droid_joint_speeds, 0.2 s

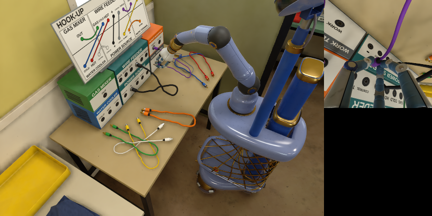R joints -37 31 -54 109 -110 -37 17, 618 -2 971, 54 13 -83, -24 97 0, 10, tips 0 -17 149, 5 10 146, -5 9 146. Torso joints 501. Base. Camera -33 956 1911, 36 -53 -76, -85 -52 -4

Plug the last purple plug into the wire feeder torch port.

[-0.48, 0.13, -0.58, -0.31, -0.47, 0.01, 1.38, 0.71, 0.000, 0.000, 0.000, 0.004, -0.007, -0.003, 0.000, 0.000, 0.000, -0.001, 0.000, 0.000, 0.00]
